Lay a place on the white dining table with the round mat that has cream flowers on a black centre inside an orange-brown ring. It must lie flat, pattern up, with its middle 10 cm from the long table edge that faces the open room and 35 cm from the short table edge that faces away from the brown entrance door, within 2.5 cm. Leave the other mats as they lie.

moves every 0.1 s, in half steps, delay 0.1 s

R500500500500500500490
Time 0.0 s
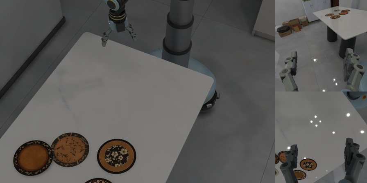C553 R487814557500600500594500534104e429726601 L681829584437530428431520569104e675787689

R499500494497498499500
R495502484495492499482e498522508
R490508471490486499500e497542518
R485514458487480498490e496560525
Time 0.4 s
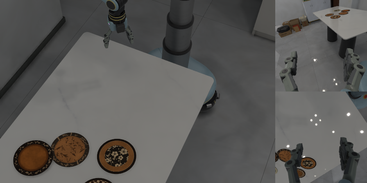C553 R486815554501600496592501539085e428730603 L681829584437530428431520569104e675787688

R483516443483474498500e503576529
R482518432479470500487e508588530
R480520426477468504500e518596527
R482522425478468506487
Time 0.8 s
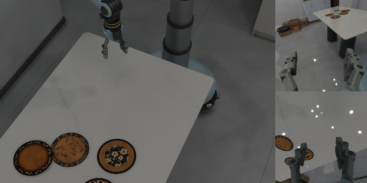C553 R482819540503599484582507557066e430747609 L681829584437530428431520569104e675787688

R486522423478468506500
R488522419477468509487
R488522419476470511500
R491522417480470514487
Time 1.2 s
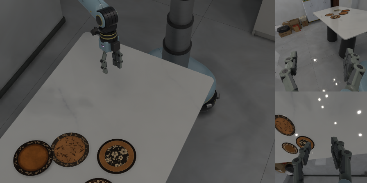C553 R480823524503595470567520572047e438766610 L681829584437530428431520569104e675787688

R493522416481468515500
R497522414482468517487
R498522413483470519500
R501522414484470521487
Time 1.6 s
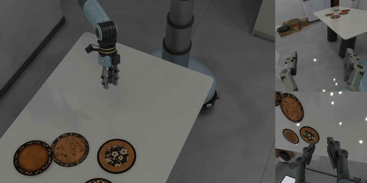C553 R479828506501592460546535581028e453780604 L681829584437530428431520569104e675787688

R502520416485470522500
R505520416486470524488
R507518420489470525500
R508516422489470525487
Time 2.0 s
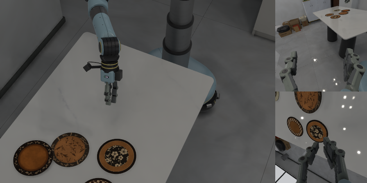C553 R480833489496588453521547586010e468786594 L681829584437530428431520569104e675787688

R509514423492470526500
R510512425492472526500
R512510429493472527500
R510508434493472527500
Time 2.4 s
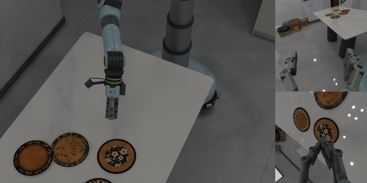C553 R482836473491584447495553585000e482785583 L681829584437530428431520569104e675787688

R510504441494474526500
R510502450495476524500
R510500464497482518500
R505500476498488513500
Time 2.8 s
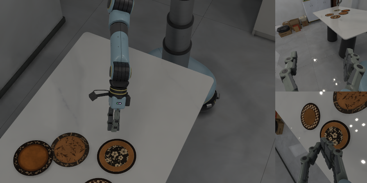C553 R484837463487581443472552581000e491780574 L681829584437530428431520569104e675787688

R502498487498492508500
hold
hold
hold
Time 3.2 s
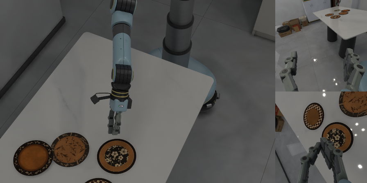C553 R484837461486580442467552579000e492779573 L681829584437530428431520569104e675787688

hold
hold
hold
R498498501
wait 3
R500504500 L500502500
R500514500e501514497 L500512500e501514502
R500528500e499530498 L498528501e501530502
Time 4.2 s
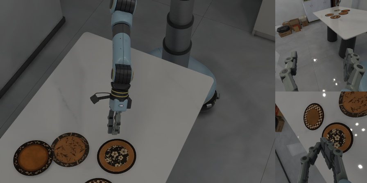C553 R484837461486580442467552579000e492779573 L681830584437530428431520569104e675788688

R498544501e500542500 L499542503e501542502
R498552501e502542496 L501552502e498546497
R500552500e503542498 L500552500e497546495
R500544500e502544499 L500546500e499544498
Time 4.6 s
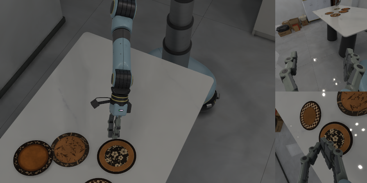C553 R484847461486580442467551579000e492788573 L681839585437530428431520569104e675797688

R500540500e500544500 L500540500e501542502
R499538503e498546501 L500538500e504540502
R499538503e498544501 L500538500e503540501
R498540501e499542498 L501540502e501540502
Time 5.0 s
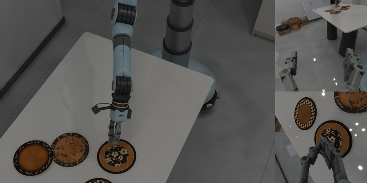C553 R484856461486580442467552579000e492797573 L681848584437530428431520569104e675806688

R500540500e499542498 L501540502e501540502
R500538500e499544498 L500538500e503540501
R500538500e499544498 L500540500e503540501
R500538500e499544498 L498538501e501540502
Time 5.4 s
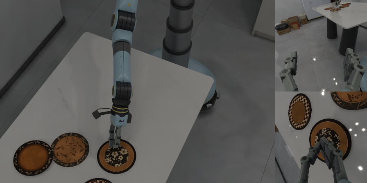C553 R484864461486580442467552579000e492806573 L681857584437530428431520569104e675814688

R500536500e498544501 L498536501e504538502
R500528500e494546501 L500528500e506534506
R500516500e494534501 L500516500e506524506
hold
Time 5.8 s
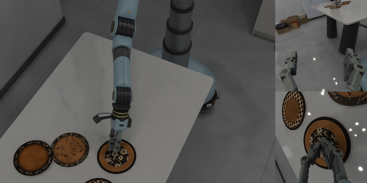C553 R484871461486580442467552579000e491815573 L681864584437530428431520569104e676821689

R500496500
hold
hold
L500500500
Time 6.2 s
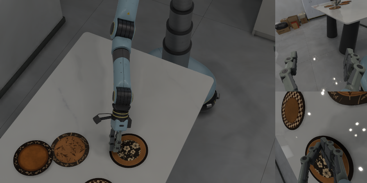C553 R484871461486580442467552579000e491815573 L681864584437530428431520569104e676821689

hold
R507496500
R516488500501496502500
R532482500504490502500
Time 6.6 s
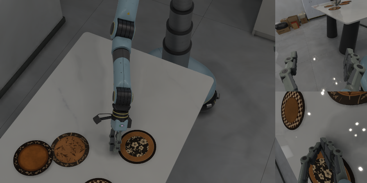C553 R485870461486580442467552579000e491815573 L681864584437530428431520569104e676821689

R548478503505484504500
R557486506506482506500
R560502512506482506500
R549514513505484504500
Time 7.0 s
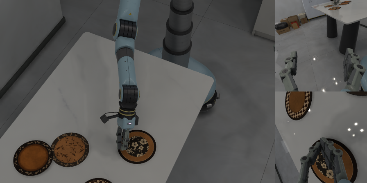C553 R495867462490582444457547577000e495817574 L681864584437530428431520569104e676821689

R533516513504488502500
R517512509504494502500
hold
hold
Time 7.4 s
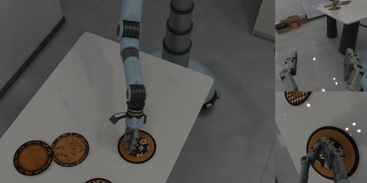C553 R501870464492583445450544575000e498818575 L681864584437530428431520569104e676821689

hold
R498500501
R500510500499498498500
R500520500
R500524500
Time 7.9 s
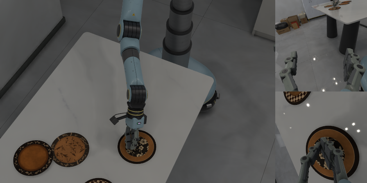C553 R501872464492583445450545574000e498818575 L681864584437530428431520569104e676821689

R501520502
R505520504
R509518508
R522518518502498499500
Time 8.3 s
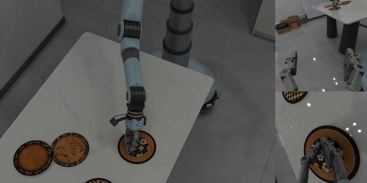C553 R501873464493583444450545574000e498818575 L681864585437530428431520569104e676821689

R536518530503496501500
R553518543504494500500
R566518554506492499500
R575518563506490499500
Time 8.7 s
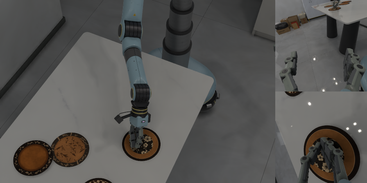C553 R509873470494583444448545572000e500824581 L681864585437530428431520569104e676821689

R579516565507490500500
R577516562507492500500
R569516555506492499500
R557516546506494499500
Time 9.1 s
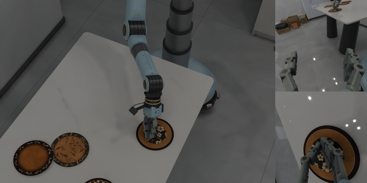C553 R524873482498584445443544570000e506831591 L681864585437530428431520569104e676821689

R545516538504494500500
R535516528504496500500
R523516519
R511516512
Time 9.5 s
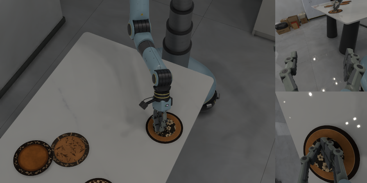C553 R532874488500584446441543568000e510833594 L681864585437530428431520569104e676821689

hold
hold
R502490503
R501476506503500501535
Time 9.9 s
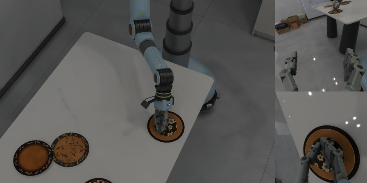C553 R533874488500585447441543568000e510833595 L681864585437530428431520569104e676821689

R501450509
R498430517500500500540
R494418529500500500540
R491420540502500499540
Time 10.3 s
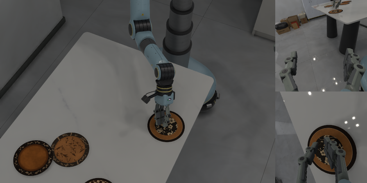C553 R533862491500585447441543569030e509833595 L681864584437530428431520569104e676821689

R491432552502500499540
R490444554500500500540
R490460547501500502539
R493474536
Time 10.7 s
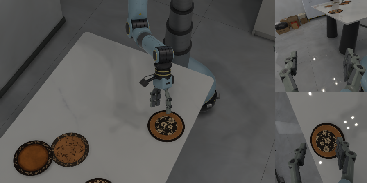C553 R531849502500585447441543568087e505835600 L681864584437530428431520569104e676821689

R495488519
hold
R500500500
hold
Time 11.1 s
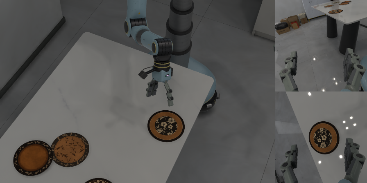C553 R530847505499585448441542569104e505836600 L681864584437530428431520569104e676821689

hold
hold
hold
hold
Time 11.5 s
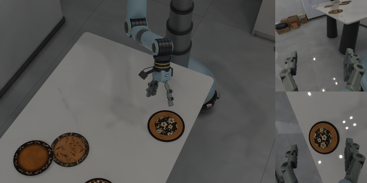C553 R530847505499585448441542569104e505835600 L681864584437530428431520569104e676821689

hold
hold
hold
hold
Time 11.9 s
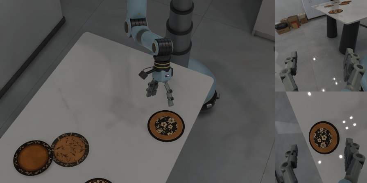C553 R530847505499585448441542569104e505835600 L681864584437530428431520569104e676821689

done
